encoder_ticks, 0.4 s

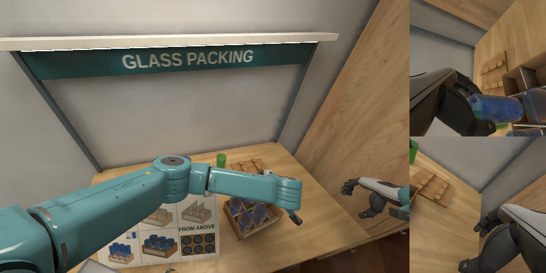R joints 65 77 -77 109 -118 46 -149, 466 -373 228, 0 0 -100, 98 17 0, 58, tips 15 10 124, 22 84 126, 4 83 125. L joints 64 -9 -89 75 18 -93 56, 470 -74 180, 14 42 -90, -95 31 -1, 48, tips 16 -14 125, 21 -77 126, 4 -77 125. Torso joints 466. Base. Camera 109 24 685, 75 22 -62, 28 -96 0
2786,2924,1175,3289,701,2572,354,58,15,10,124,22,84,126,4,83,125,2781,1945,1041,2902,2252,988,2690,48,16,-14,125,21,-77,126,4,-77,125,466,0,0,2048

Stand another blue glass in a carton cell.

2786,2924,1175,3290,701,2572,355,58,15,10,124,22,84,126,4,83,125,2743,1936,1025,2843,2231,1045,2696,33,16,-28,123,21,-68,124,4,-72,124,466,0,0,2048
